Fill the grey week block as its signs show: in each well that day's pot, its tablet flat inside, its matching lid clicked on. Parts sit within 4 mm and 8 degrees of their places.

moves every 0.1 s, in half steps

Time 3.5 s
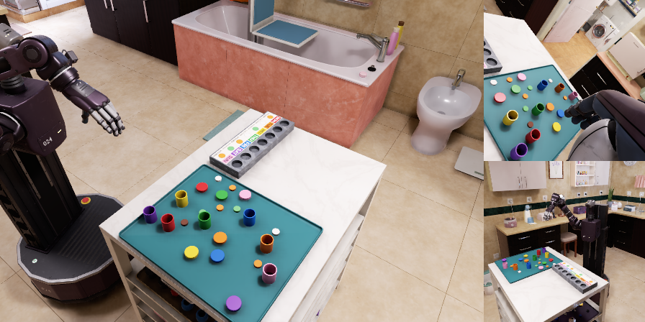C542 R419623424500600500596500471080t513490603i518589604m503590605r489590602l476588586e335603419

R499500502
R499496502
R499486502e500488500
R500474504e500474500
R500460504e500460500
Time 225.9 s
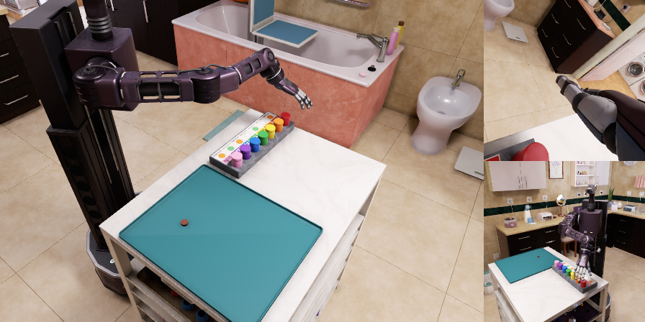C542 R546672522501600496600499496024t553584564i522617586m504624591r485614589l466594580e477624473

Rt496496505i495484513m499483510r501495503l500503497
Rt494483510i492457521m499443513r502464514l502486507
Rt486472510i494436515m501419486r505428498l509451506
Rt476464502i498444505m502435464r506430467l514438482
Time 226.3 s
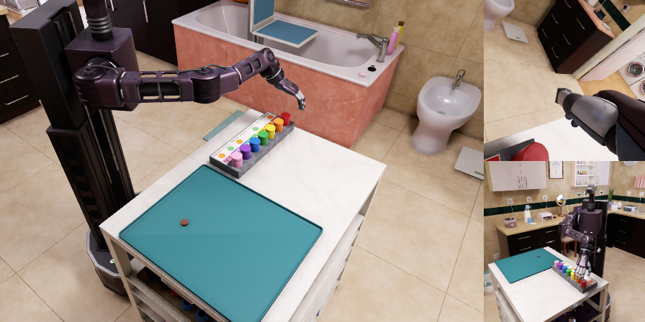C542 R546672522501600496600499496000t543570573i514575608m503567602r488576601l470578586e477624473

Rt476467494m502470464r504457459l512454468
Rt484479495i500487497
Rt491490497i500495499m500498494l503498488
Ri500496499m501500496r500500495l501500495
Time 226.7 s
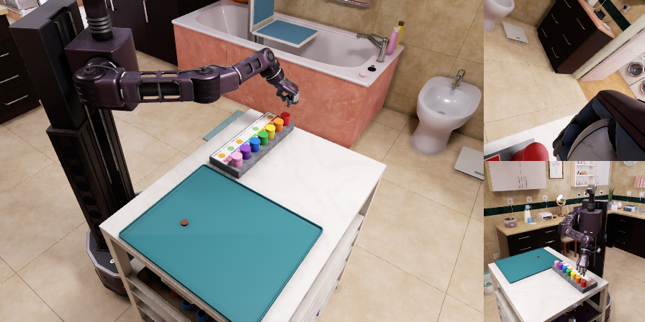C542 R546672522501600496600499496000t520539569i514542605m505536566r492533560l481532554e477624473

R497508501499500493500t498498499i500499500r500500496l500500496
R491524500502500483500i500499500r500501496l500501497
R488538498504500475500m500500499
R488540498506498476500
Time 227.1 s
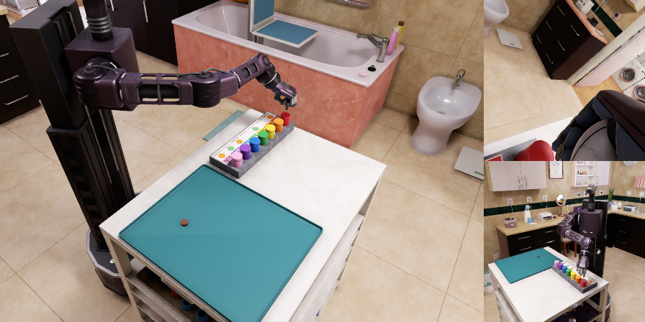C542 R545676522510599497599490496000t518537568i514540605m506537563r492534555l481533550e477626469

R493536501504498484500
R496534503502500492500
R499530502
R497534501
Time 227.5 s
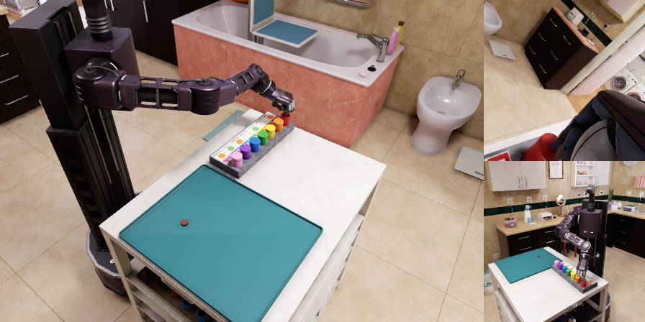C542 R545681522519598500598481496000t518537568i514540605m505537562r492534555l481533550e477630466

R497536501
R499536502
hold
hold
R503520499i500499500
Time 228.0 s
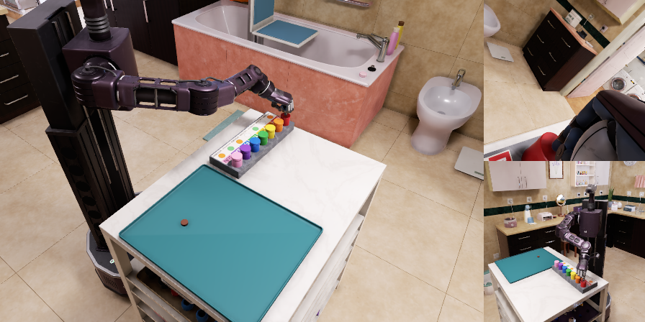C542 R544681522520598500598480496000t518537568i514541605m505537562r492534555l481533550e477631466

R504506500
R507496499
R503486499
R491476491i500501500
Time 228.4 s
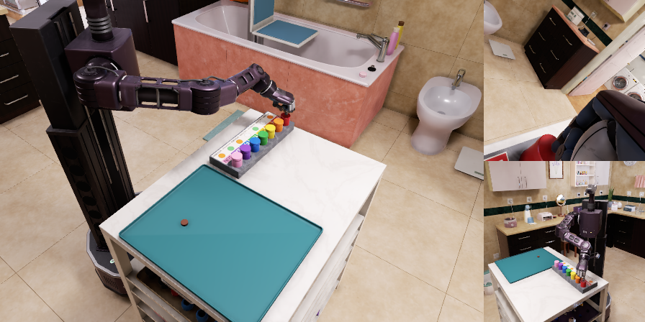C542 R545680521518598499598482496000t518537568i515539604m505537562r492534555l481533550e477629466

R479474480
R465482464
R459496454
R466510462
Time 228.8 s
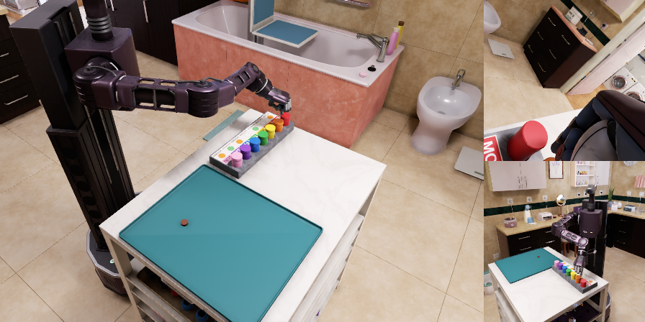C542 R540677515518598499598482496000t518537568i515538604m505537562r492534555l481533550e476627457

R478520477
R489528494
R496532500
R499530502
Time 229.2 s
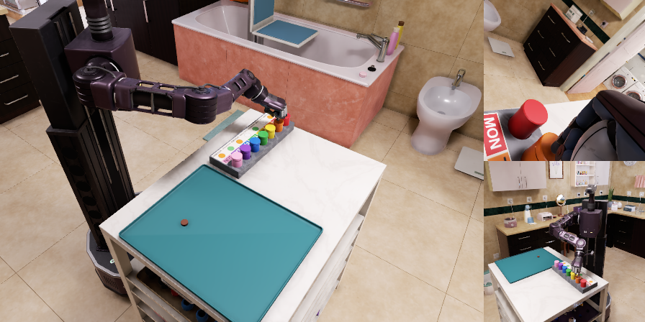C542 R537681512518598500598482496000t518537568i515537604m505537562r492534555l481533550e476629453

R497534501i499504502
R499534502i499505502
Ri499502501
Ri499503501
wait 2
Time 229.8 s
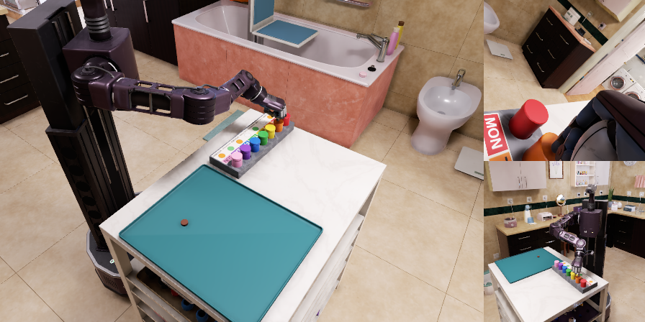C542 R537681512520598500598480496000t518537568i515539604m505537562r492534555l481533550e475629453

R504520500i499504501
R506506501
R509494500i499504501
R504484500
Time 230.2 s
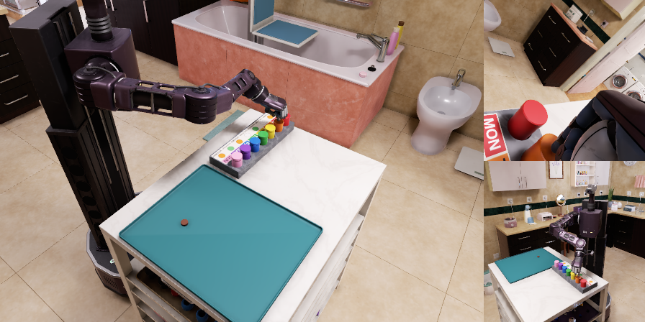C542 R538680512517598499598483496000t518537568i515539604m505537562r492534555l481533550e476628454

R493476492
R477474479i500502501e496468473
R461484462
R454494454i500501500e484458449
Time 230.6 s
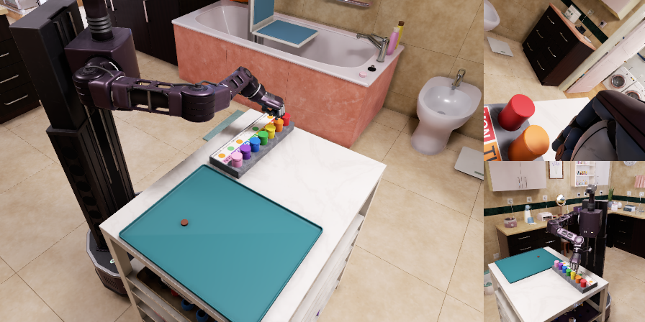C542 R533677507518598499598482496000t518537568i515541605m505537562r492534555l481533550e475624449

R461510462i500499500e485472459
R475520478
R488530492
R496532498
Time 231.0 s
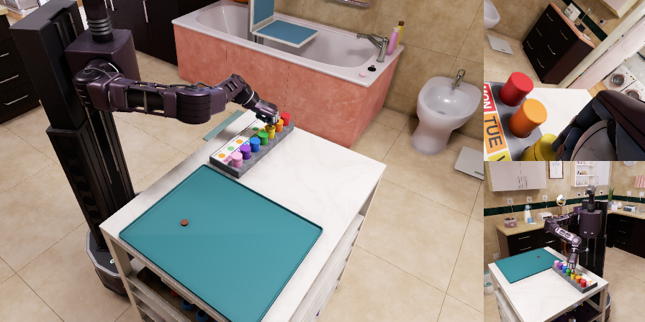C542 R529681502518598500598482496000t518537568i515540604m505537562r492534555l481533550e473621443

R499530502
R497534501
R499536502
Ri500501500
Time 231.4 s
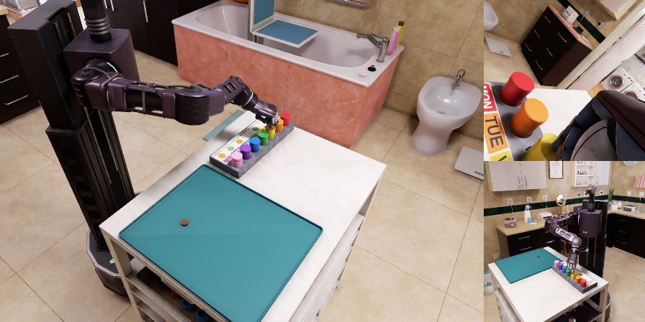C542 R529681502520598500598480496000t518537568i515540605m505537562r492534555l481533550e473623443

hold
hold
R498520499i499502501
R498506499i499503501
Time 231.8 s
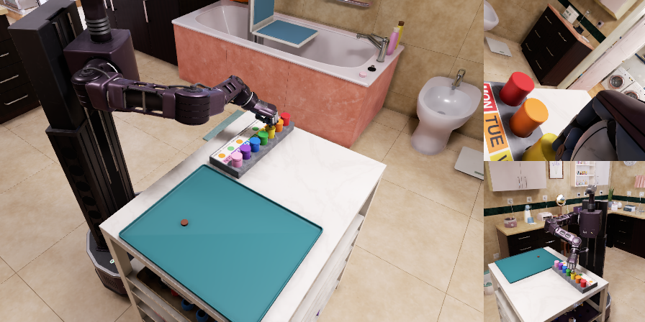C542 R529681502519598500598481496000t518537568i514541605m505537562r492534555l481533550e473623443

R500496500
R499486497i500499500
R491478491499494502500i500501500
R481474479498486499500i500498499
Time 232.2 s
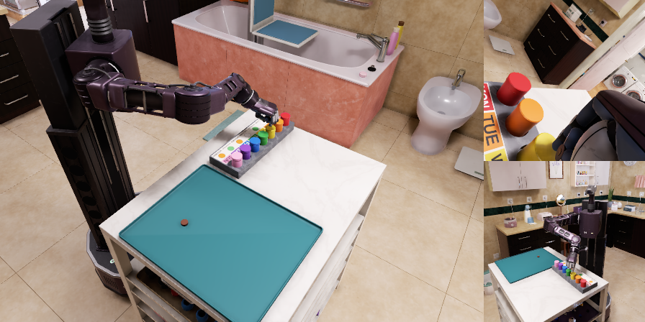C542 R528678501517599500598483498000t518537568i514541605m505537562r492534555l481533550e472621442

R471484465498480499500i500499500
R463496454500478500500i500497499
R470510462500482500500i500498500
R481520476500486500500i500499500
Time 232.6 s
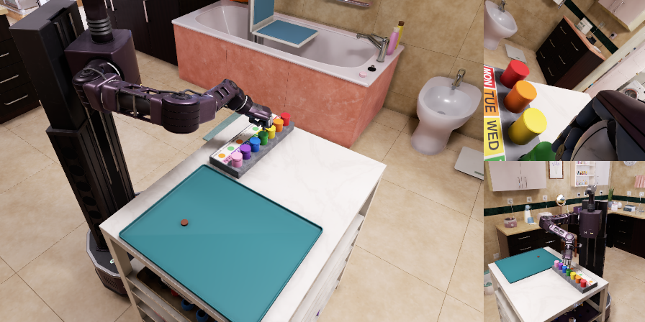C542 R523678493518598502598482511000t518537568i515540604m505537562r492534555l481533550e467619430

R492530494i500501500
R497532501
R499530502
R497534501i500501500
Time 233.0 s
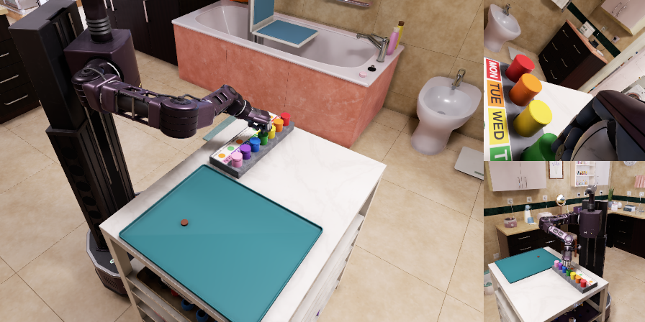C542 R522681492519598502597481513000t518537568i515539604m505537562r492534555l481533550e466622429

R499536502i500502501
R499536502
Ri500501501
hold
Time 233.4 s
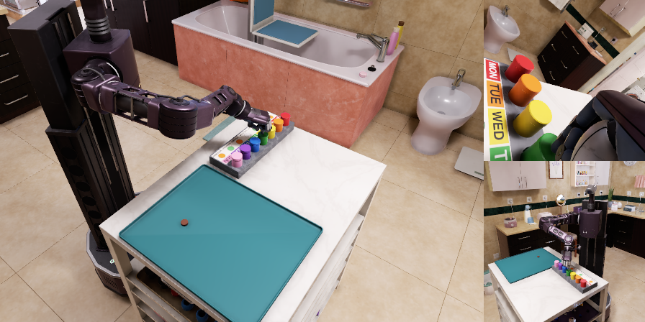C542 R522681492520598503597480513000t518537568i515538604m505537562r492534555l481533550e466622428

Ri500501500
R500528500i499503501
R501512498i499504501
R504500497
R505490496
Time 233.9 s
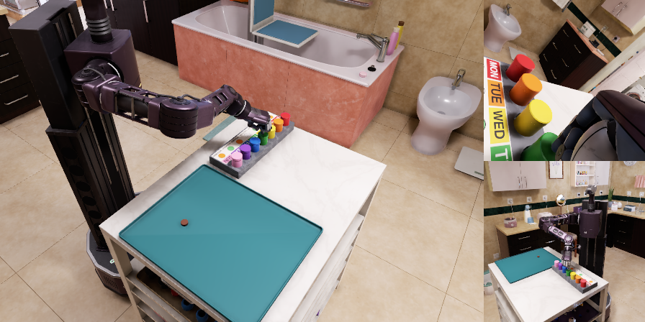C542 R522681492518598502597482513000t518537568i515539604m505537562r492534555l481533550e466621428

R499482493i499504501
R487474486i500500501
R472478476i500499500
R460488464i500497499
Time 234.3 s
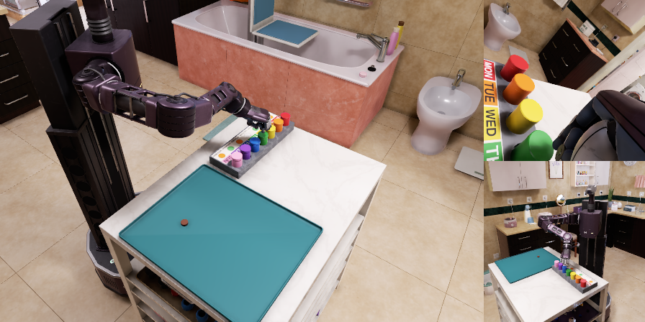C542 R521677489518598502598482513000t518537568i514542605m505537562r492534555l481533550e463619425

R461504462
R473518475
R485526490e495510493
R494530499
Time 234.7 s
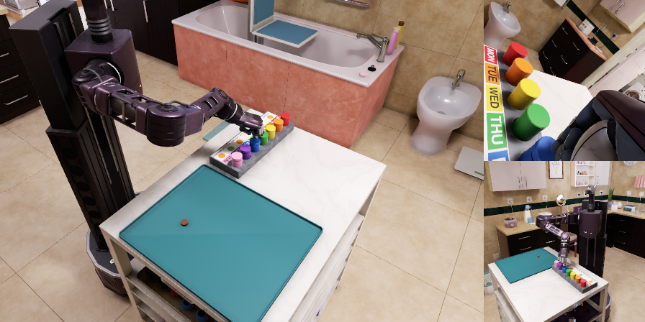C542 R515679483518598502598482513000t518537568i515538604m505537562r492534555l481533550e459620419

R499530502
R499532502
R497534501i500501500
hold
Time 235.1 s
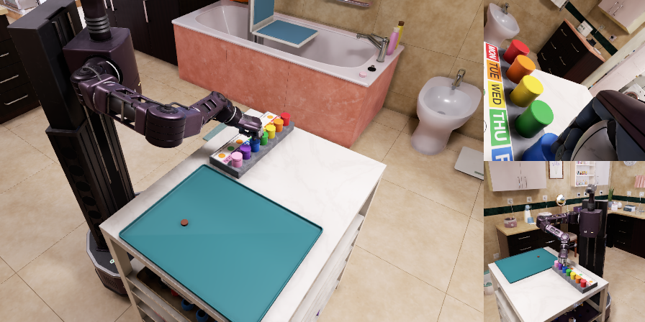C542 R515681483520598502597480513000t518536568i515538604m505537562r492534555l481533550e459622419

R499534502
Ri500502501
hold
R499532502i500503501
R503520504i499504501
R504504505i499505501
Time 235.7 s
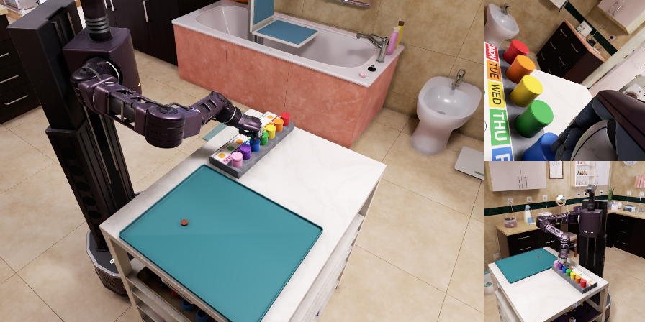C542 R515681483519598503597480513000t518537568i515538604m505537562r492534555l481533550e459622419

R506494505
R503484504
R492476494
R477474479i500502501
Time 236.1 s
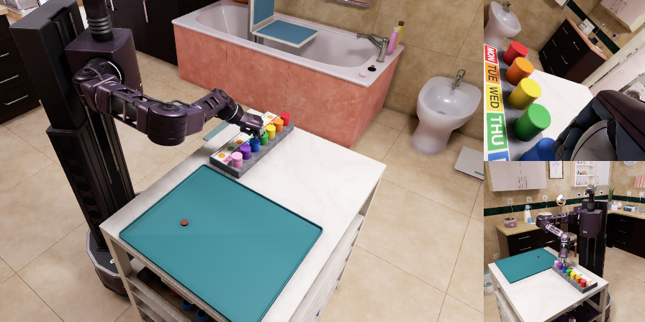C542 R515679483517598502598482513000t518537568i515539604m505537562r492534555l481533550e459619419

R464484461
R455496452i500501500
R463510458
R476522476
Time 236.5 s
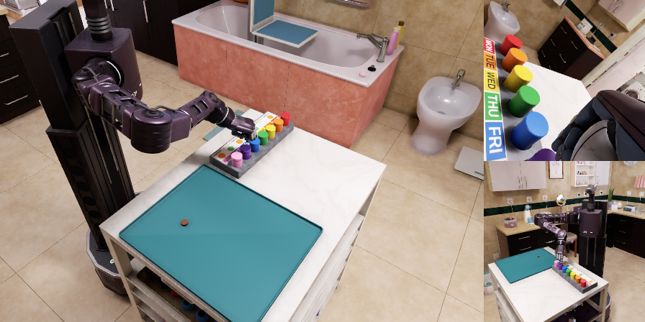C542 R508677475518598502598482513000t518537568i515540604m505537562r492534555l481533550e451619411

R491530491
R496532500
R499530502
R497534501i499503501
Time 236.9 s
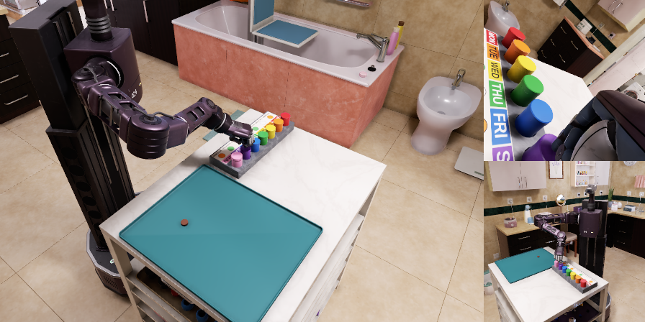C542 R507681474519598502597481513000t518537568i515540604m505537562r492534555l481533550e450622410

R497536501
hold
hold
R497520501
